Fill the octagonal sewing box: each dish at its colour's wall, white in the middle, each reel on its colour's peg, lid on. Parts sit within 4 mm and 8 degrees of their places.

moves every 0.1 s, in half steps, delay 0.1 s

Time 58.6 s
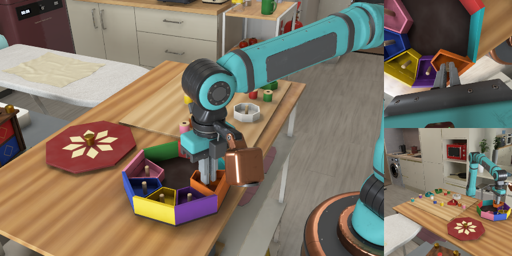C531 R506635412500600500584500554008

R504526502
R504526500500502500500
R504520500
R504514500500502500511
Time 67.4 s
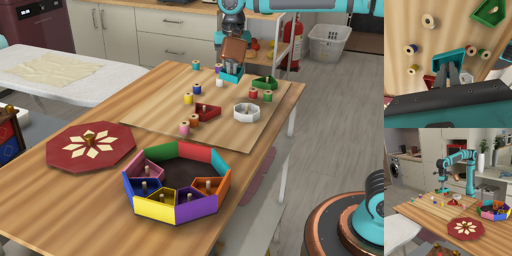C531 R528620525501600501600499505009

R460498317498460502500
R460500319498462502500
R462498319498462500500
R462500317498462500500
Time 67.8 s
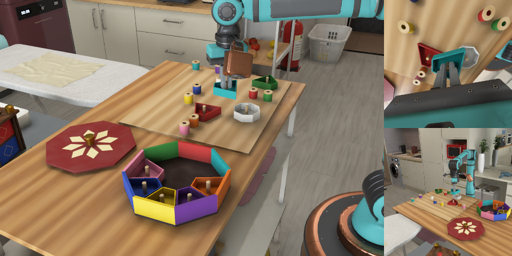C531 R521620494500600501596500528009

R460500317498460500500
R460500317498460500500
R460498317498460500500
R462500319498460500500
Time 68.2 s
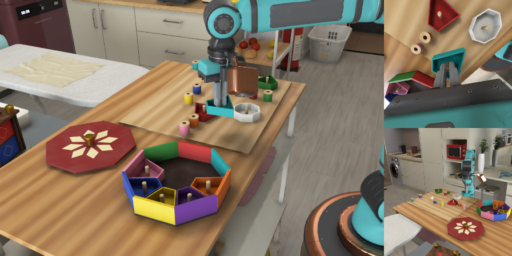C531 R516620470500600501589499545008

R462500319498462500500
R464502327498466500500
R467506339498472500500
R473514372498480500500
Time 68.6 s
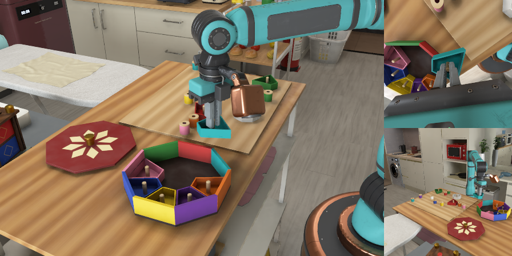C531 R509621439500600501578499563008

R480520406
R490516445498494500500
R496510474
hold
